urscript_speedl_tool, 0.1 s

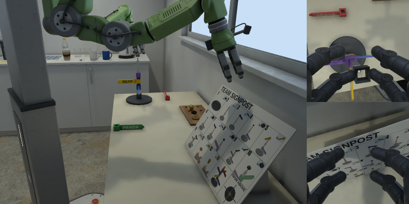R 263 190 785, 37 93 -5, -13 0 -99, 33, tips 19 -25 147, 18 25 147, -18 24 147, -18 -25 146. L -79 229 1497, 36 92 -17, -3 -17 -99, 33, tips 18 25 146, 18 -25 146, -18 -10 143, -18 23 148. Base. Camera 538, 0 34 94, 100 0 0

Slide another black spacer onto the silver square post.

speedl(in_tool([0.000, 0.000, 0.000, 0.00, 0.00, 0.00]), a=5) # right
rq_move(187) # right
set_thumb([0.000, 0.000, 0.000]) # right
set_index([0.000, 0.000, 0.000]) # right
set_middle([0.000, 0.000, 0.000]) # right
set_ring([0.000, 0.000, 0.000]) # right
speedl(in_tool([-0.016, -0.010, 0.049, -0.06, 0.02, 0.01]), a=5) # left
rq_move(188) # left
set_thumb([0.000, 0.000, 0.000]) # left
set_index([0.000, 0.000, 0.000]) # left
set_middle([0.000, 0.000, 0.000]) # left
set_ring([0.000, 0.000, 0.000]) # left
set_base([0.000, 0.000, 0.00])
